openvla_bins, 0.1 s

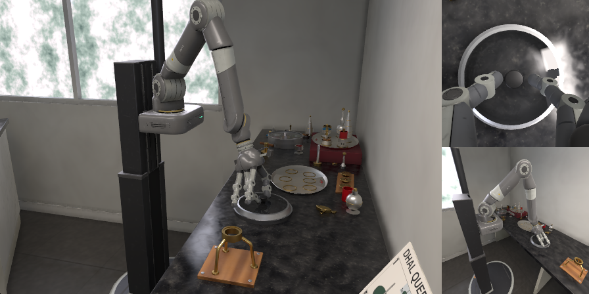R 148 174 1310, 32 95 -4, -61 18 -77, 40, tips 0 -33 176, 30 125 157, 0 31 178, -30 125 157. Base. Camera 604, -1 -96 -29

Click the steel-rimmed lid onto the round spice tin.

128 128 128 128 128 128 67 128 128 128 128 128 128 128 128 128 128 128 128 128 128 128
